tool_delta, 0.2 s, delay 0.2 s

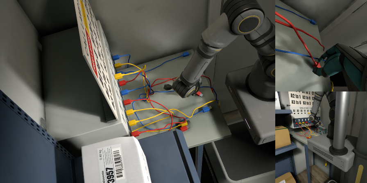R 69 1011 616, 3 100 -1, 51 0 86, 11, tips 13 23 104, 13 57 105, 5 37 62. Base. Camera 1883, -14 84 53, 99 17 0

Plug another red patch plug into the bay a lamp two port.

R500500506500500500493t500505500i500495500m500499499 B500500500
